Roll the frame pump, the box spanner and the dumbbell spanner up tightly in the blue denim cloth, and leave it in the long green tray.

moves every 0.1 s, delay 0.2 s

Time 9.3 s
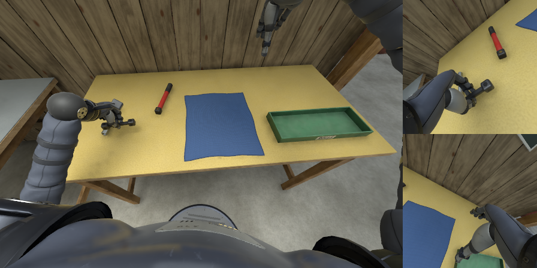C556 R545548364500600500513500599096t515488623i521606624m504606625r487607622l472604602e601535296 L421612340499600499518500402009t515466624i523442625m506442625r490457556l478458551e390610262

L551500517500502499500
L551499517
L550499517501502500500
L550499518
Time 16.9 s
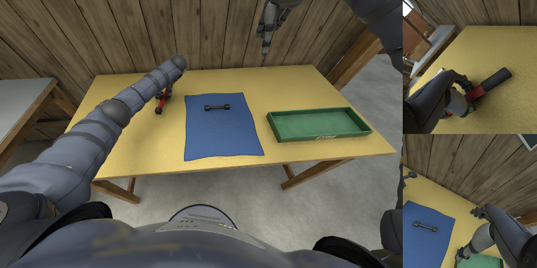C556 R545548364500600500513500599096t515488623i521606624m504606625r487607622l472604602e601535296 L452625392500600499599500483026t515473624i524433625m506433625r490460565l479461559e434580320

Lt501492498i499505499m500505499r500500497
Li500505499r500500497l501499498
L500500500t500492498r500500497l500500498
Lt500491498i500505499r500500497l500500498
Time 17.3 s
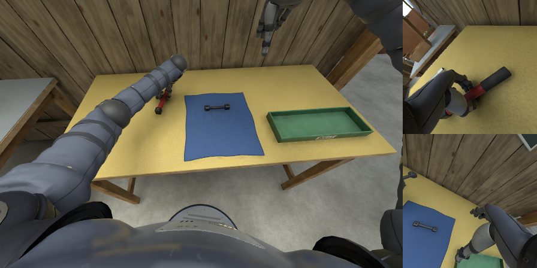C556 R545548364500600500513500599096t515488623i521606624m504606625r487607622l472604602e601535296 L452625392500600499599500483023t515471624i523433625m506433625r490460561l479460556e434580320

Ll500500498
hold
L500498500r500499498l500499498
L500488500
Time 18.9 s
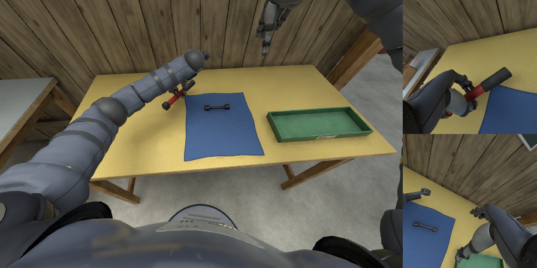C556 R545548364500600500513500599096t515488623i521606624m504606625r487607622l472604602e601535296 L478612381500600500578500438023t515472624i524434625m507434625r490458556l478458551e432579320

L531499487499517500500e506499501
L531499487500517500500e506498501
L530499487500517499500e506499501
L530499487500517499500
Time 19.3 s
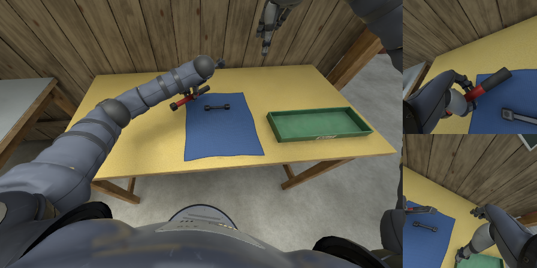C556 R545548364500600500513500599096t515488623i521606624m504606625r487607622l472604602e601535296 L491612376500600500559500419023t515472624i524434625m507434625r490458556l478458551e435579320

L530499488500517500500
L530499487500517500500
L531499487500517499500
L531500487500517499500
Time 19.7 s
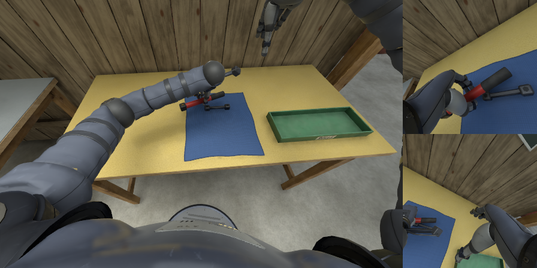C556 R545548364500600500513500599096t515488623i521606624m504606625r487607622l472604602e601535296 L505612370499600500536500407023t515472624i524434625m507434625r490458556l478458551e439579321

L528504488500516500500
L521516491500512500500e506505498
L513528494500507500500e502510496
L506529497500504499500e500513495
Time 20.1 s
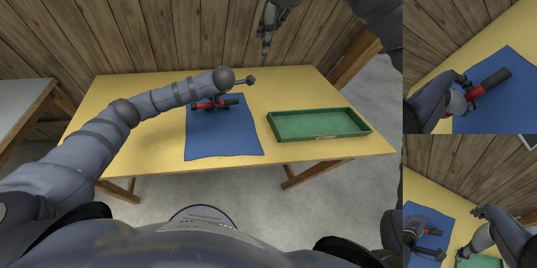C556 R545548364500600500513500599096t515488623i521606624m504606625r487607622l472604602e601535296 L518613365500600500511500401023t515472624i524434625m507434625r490458556l478458551e443581320

L501523499e498510496
L499512500
hold
hold
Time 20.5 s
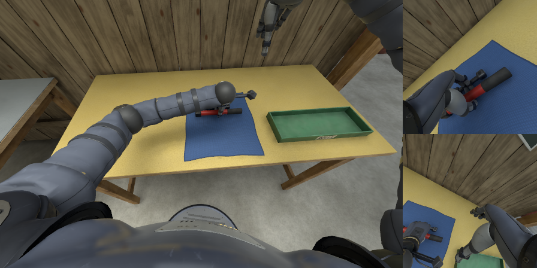C556 R545548364500600500513500599096t515488623i521606624m504606625r487607622l472604602e601535296 L520623364500600500506500400023t515472624i524434625m507435624r490458556l478458551e443584319

hold
Lt501495499i500502500m500502500
Lt500499500i500500501m500499500
Lt500501500i500499500
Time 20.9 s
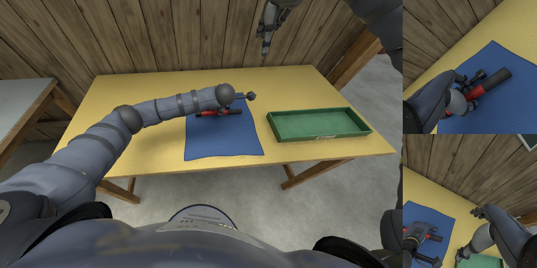C556 R545548364500600500513500599096t515488623i521606624m504606625r487607622l472604602e601535296 L520623364500600501506501400023t515472624i524434625m507434624r490458556l478458551e443584319

hold
L499498500
R500500501 L499486500
L495472501499498500500t500498500
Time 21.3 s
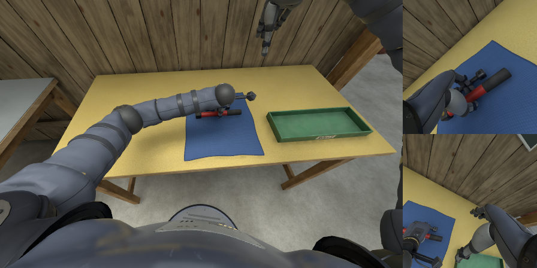C556 R545548364500600500513500599096t515488623i521606624m504606625r487607622l472604602e601535296 L520623364500600501506501400026t516474624i524433625m506434624r490458556l478458551e443584319

L486465499500495500500t500499500r500501501l500501501
L472471497500491500500t500501500m500500501r500503503
L458486497499487500500t499501500m500499501r500501506l501502505
L451497497499484500500r500500505l501501504e469500496
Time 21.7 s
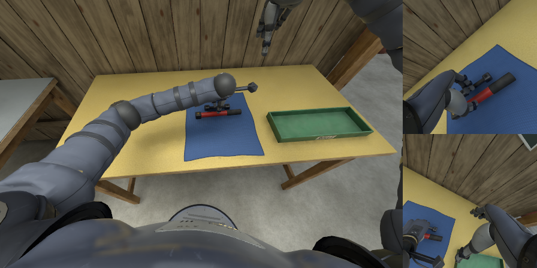C556 R545548364500600500513500599096t515488623i521606624m504606625r487607622l472604602e601535296 L515612363500600500511500401025t516473624i524433625m507433624r490459557l478459551e439580321

L448500496500483501500r500500503
L448500496500483501500t500501500r500500502l501501503
L449500496499483500500i500499500r500500502e466496492
L449500496499483500500r500500502l500501502e462483494
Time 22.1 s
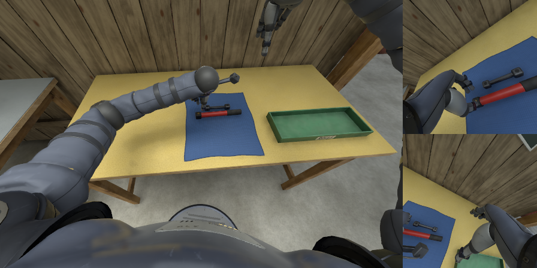C556 R545548364500600500513500599096t515488623i521606624m504606625r487607622l472604602e601535296 L494610362500600500535500406026t515474624i524433625m507433625r490460562l479460556e424581318

L448500496500483501500r500500502l500500502e461475494
L448500497500483501500r500500502e463472492
L449499497500483500500e464470489
L449499496499483500500e466470487
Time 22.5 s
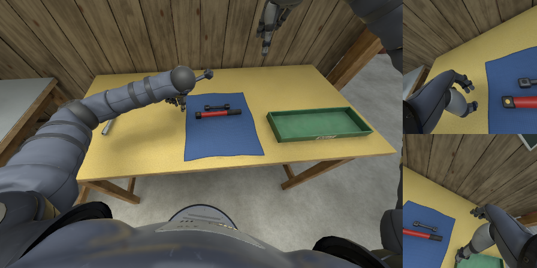C556 R545548364500600500513500599096t515488623i521606624m504606625r487607622l472604602e601535296 L471610360500600500558500419027t515474624i524432625m507433625r490460565l479461559e407571314

L448500496499483500500e469477484
L448500496500483501500e472490481
L449500496500483501500e473495479
L449500496499483500500
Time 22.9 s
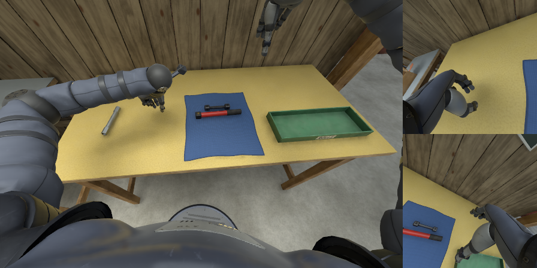C556 R545548364500600500513500599096t515488623i521606624m504606625r487607622l472604602e601535296 L448610359501600500577500437027t515474624i524432625m507433625r490460566l479461559e393562307

L449499496500483500500
L449500496500483501500
L449500496500483501500
L449500496500484500500
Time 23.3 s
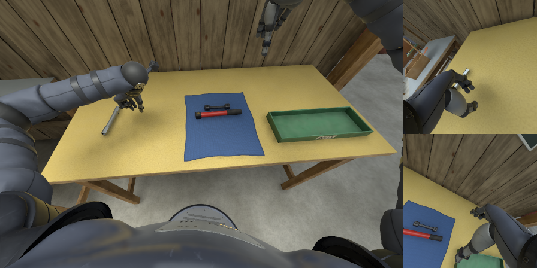C556 R545548364500600500513500599096t515488623i521606624m504606625r487607622l472604602e601535296 L425610357500600500591500459027t515474624i524432625m507433625r490460566l479461559e382561297

L449500496500484500500e484494479
L455500497500485500500e488493484
L465500498500488500500
L477499498500493501500
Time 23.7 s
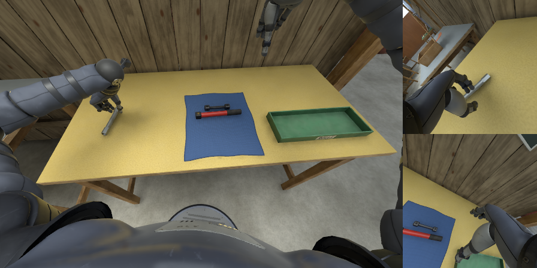C556 R545548364500600500513500599096t515488623i521606624m504606625r487607622l472604602e601535296 L402610355501600500599499483027t515474624i524432625m507433625r490460566l479461559e375559288

L490499499500497501500
hold
hold
L501509500500498500500t500502500i500498500m500497500
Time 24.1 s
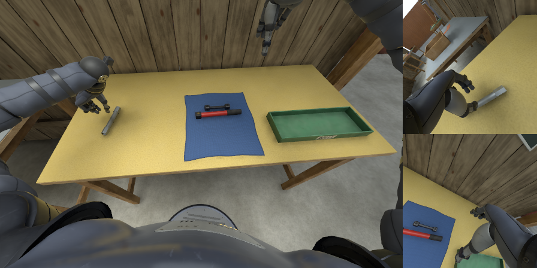C556 R545548364500600500513500599096t515488623i521606624m504606625r487607622l472604602e601535296 L394610355500600500600500493027t515474624i524432625m507433625r490460566l479461559e374558286

L501519500500496500500
L501526500500497500500t500502500
L501529500500498500500
L501525500
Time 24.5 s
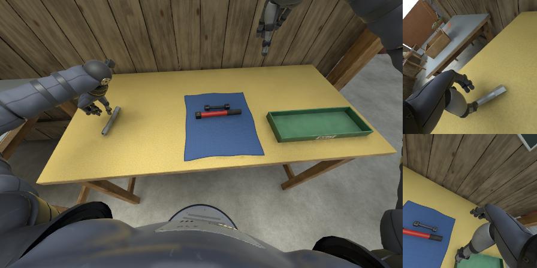C556 R545548364500600500513500599096t515488623i521606624m504606625r487607622l472604602e601535296 L394615355500600500600500496031t515476624i524430625m507430625r490460566l479461559e375561288

L500519500
L500510499
hold
hold
